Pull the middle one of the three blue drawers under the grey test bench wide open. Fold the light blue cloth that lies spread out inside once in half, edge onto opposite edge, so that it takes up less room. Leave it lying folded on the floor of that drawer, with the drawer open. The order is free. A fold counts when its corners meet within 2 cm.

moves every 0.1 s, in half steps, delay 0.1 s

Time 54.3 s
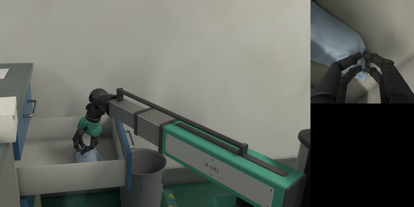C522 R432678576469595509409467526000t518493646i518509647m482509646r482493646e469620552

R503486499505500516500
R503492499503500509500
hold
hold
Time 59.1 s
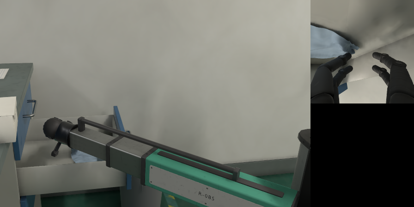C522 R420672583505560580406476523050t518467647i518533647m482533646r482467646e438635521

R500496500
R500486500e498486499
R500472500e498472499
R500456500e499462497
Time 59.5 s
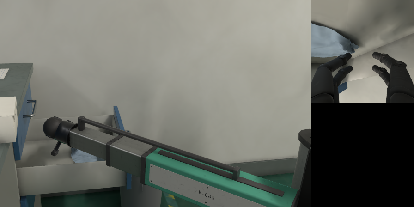C522 R420671583505560580406476523050t518467647i518533647m482533646r482467646e438634521

R500446500e499456496
R500442500e499456496
R500446500e499456497
R500450500e499456497
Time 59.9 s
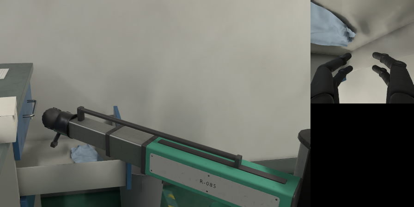C522 R420660583505558581406476523050t518467647i518533647m482533646r482467646e438624520

R500454500e500456500
R500464500e499458504
R500480500e499476504
hold
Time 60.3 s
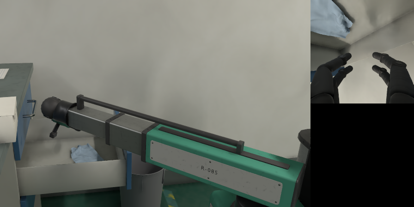C522 R420651583505559580406476523050t518467647i518533647m482533646r482467646e438615521

hold
hold
hold
R503510499494500500500
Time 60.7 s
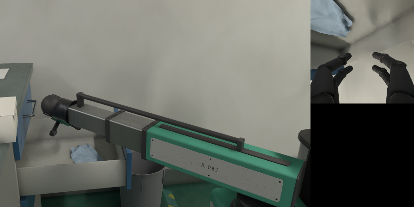C522 R420650583505560580406476523050t518467647i518533647m482533646r482467646e438614521

R503522497485498499500
R506536494477498501500
R509544492470496501500
R511548493466496499500
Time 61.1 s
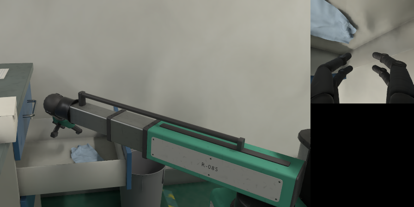C522 R421656582504570572406479525050t518467647i518533647m482533646r482467646e439614523

R511548493465496499500
R511546491462494500500
R511540491462494500500
R511534493462496500500
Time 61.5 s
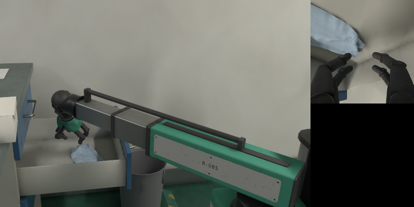C522 R423667579501586551404486526050t518467647i518533647m482533646r482467646e442614532

R511530493462496500500
R511526493462494500500
R511520493462494500500
R509516492465496499500
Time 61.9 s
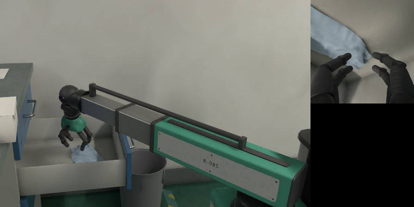C522 R425673577500597524403494525050t518467647i518533647m482533646r482467646e444614544

R508510494468496500500
R508504496475498500500
R508500496481498500500
hold
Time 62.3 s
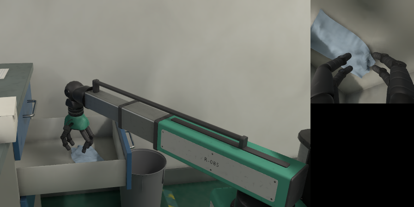C522 R427675575500600503403499523050t518467647i518533647m482533646r482467646e446614556

R500500500
hold
hold
R500502500
R500510500e499510502
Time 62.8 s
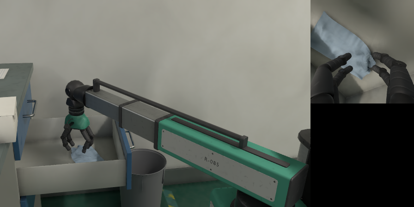C522 R427675575500600500403499523050t518467647i518533647m482533646r482467646e446614558

R500522500e499522502
R500530500e499530502
R500526500e499526502
R500514500e499514502
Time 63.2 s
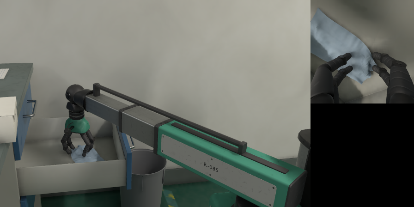C522 R427680575500600501403499523050t518467647i518533647m482533646r482467646e446618557

hold
hold
R496502501500500500500t500494500i500506500m500505501r500493501
R491502503t501485500i500515500m500514501r500484501
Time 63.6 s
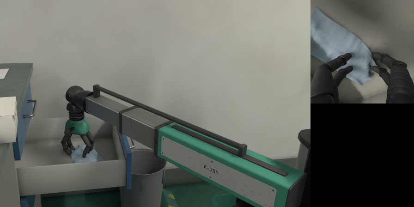C522 R427681575500600500403500523050t518467646i518533646m482533646r482467646e446620558

R488502504t501483500i500518500m500517501r500483501
R489502503t500486500i500516500m500517501r500483501
R489502503i500511500m500514500r500487501
R489502503t500502500r500489500
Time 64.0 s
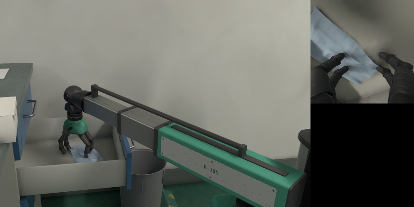C522 R425681575500600501403500523085t519449646i518550646m482545646r482455646e444620558

R491502501t500507500i500494500m500496500r500504500
Rt500513500i500481500m500484499r500518499
Rt500519499i500470498m500474497r500529497
Rt500518498i500472497m500475496r500527496
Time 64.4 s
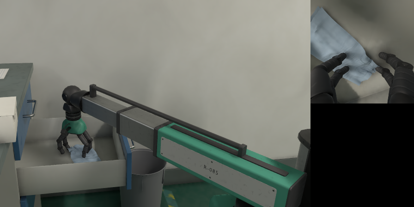C522 R424681575500600501403500523072t519457646i518544646m482537646r482462645e442620558

Rt500514498i500481497m500485497r500516497
Rt500509500i500492499m500493500r500507500
Ri500498501r500502502
Ri500501501m500500502r500499502
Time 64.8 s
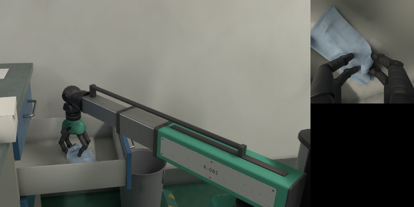C522 R424681576500600500403500523030t519475645i518521644m482517643r482483643e442620559

Rt500502501i500500501r500500501
Rt500501501i500501501r500499501
Rt500500501i500501501m500501501
Rr500499501
Ri500501501m500501501
Rr500498501
Ri500512500m500513501
Ri500517502m500517503
Ri500517502m500517503
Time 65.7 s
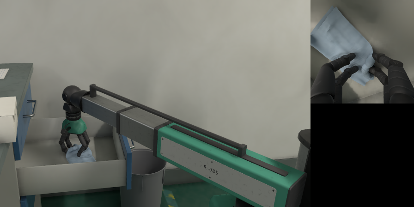C522 R424681575500600500403500523034t519477645i518527646m482522645r482482645e442620559

Ri500518501m500517502r500499501
Ri500518501m500518502
Ri500518500m500518501
Ri500518499m500516501
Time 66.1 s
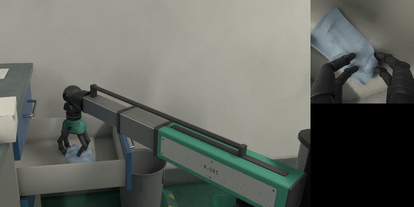C522 R424681575499600501403499523051t519477646i518544647m482536647r482482646e443620558

Ri500518498m500513501
Ri500510500m500510501
Ri500503501m500508501
Ri500500502m500507501
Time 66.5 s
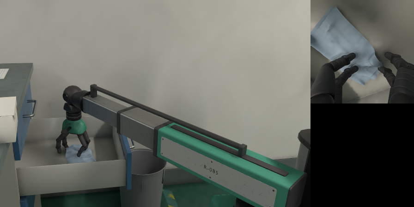C522 R424681575499600501403499523069t519477645i518562646m482548647r482482646e443620558

Ri500501502m500506501
Ri500502501m500506501
Ri500504500m500506501
Ri500505500
Ri500505500m500506501
Ri500506499m500506500
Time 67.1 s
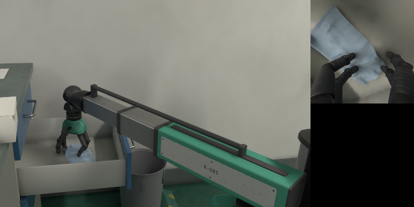C522 R424681575499600501403498523075t519477645i518568648m482556648r482483646e443620558

Ri500505499m500506501
Rm500506500
Rm500506500
Rm500506500
Rm500506499
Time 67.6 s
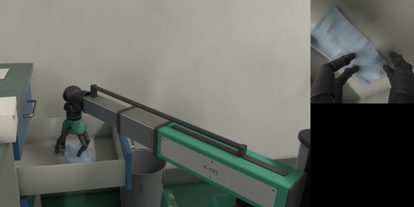C522 R424681575499600501403499523080t519477645i518574647m482563648r482483645e443620558

Rm500507499
Rm500507499
R497494501m500507499e495492503
R497480501e497478503
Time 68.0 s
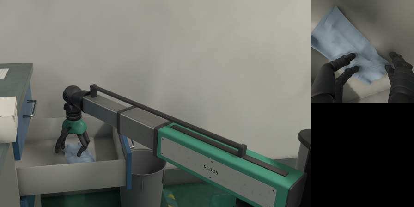C522 R424681575499600501403499523080t519477645i518574647m482568648r482484645e443620558

R500464500m500503499e497464501
R501458498e498458499
R501464498e500464500
R500482500e499482502
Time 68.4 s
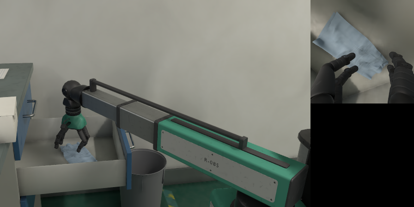C522 R424675576500600500403500523081t519477646i518574647m482574647r482481646e443613558

hold
hold
hold
hold
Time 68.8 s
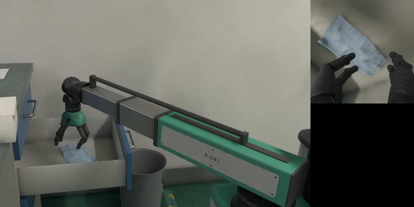C522 R424672576500600500403500523081t519477646i518574647m482574647r482481646e443611559

Rt500482501i500511495m500500499r500496501
Rt500472501m500490503
Rt500478501m500482505
Rt500483500m500481505r500498500
Rt500488500m500481503
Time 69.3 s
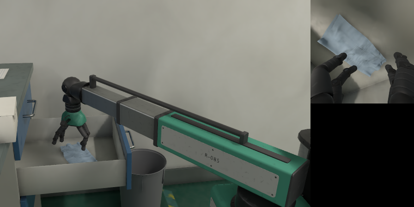C522 R424672576500600500403500523115t519452647i518583643m482565649r482478647e443611559

Rt500489500m500481502
Rt500491500m500484501
Rt500491500m500488500
Rt500491499m500492499
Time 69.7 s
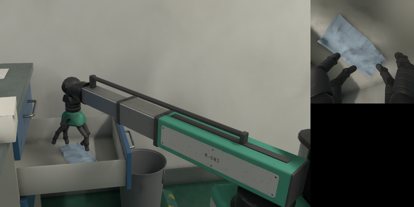C522 R424672576500600500403500523126t519438647i518584642m482542653r482477647e443611559

Rt500491498m500494498
Rt500491497m500495498
Rt500492498m500495498
R497500501t500493498m500494498
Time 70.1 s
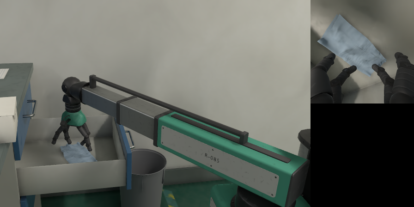C522 R424672576500600500403500523126t519426646i518584642m482533651r482477647e443611559

R487500502t500494498m500494498
R475500506t500493497m500495498
R463500509t500493497m500496498
R454500510m500497498
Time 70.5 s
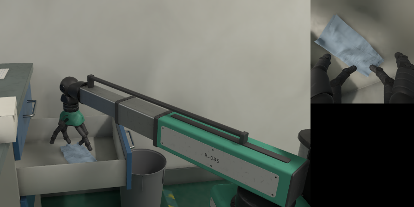C522 R421672576500600500403500523126t519417643i518584642m482526649r482477647e440611559

R459500509
R470500509
R484500505t500501500
hold
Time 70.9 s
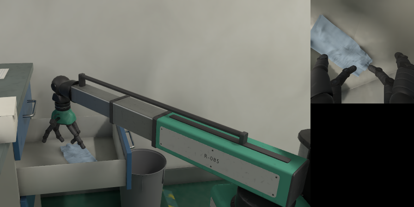C522 R413672578500600500403500523126t519412641i518584642m482523647r482477647e432611562

hold
hold
R500510500e500510500
R500526500e499526502
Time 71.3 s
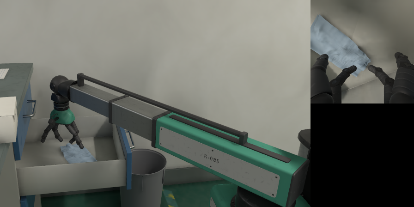C522 R412672578500600500403500523126t519413641i518584642m482523647r482477647e431611562

R500538500e499538502
R500540500e499540502
R500528500e499528502
R500512500
